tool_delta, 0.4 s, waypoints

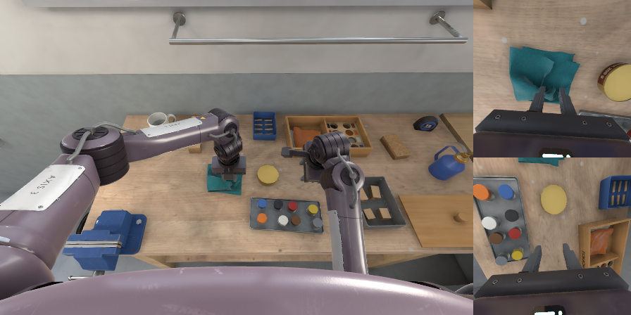R 217 599 348, 1 97 26, 5 -26 96, 42. L -26 697 373, -1 100 3, 100 1 0, 27. Base. Head 0 56. Camera 740, 0 83 56, 100 0 0

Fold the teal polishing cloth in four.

R501500500 L500500503500500500500 B500500500
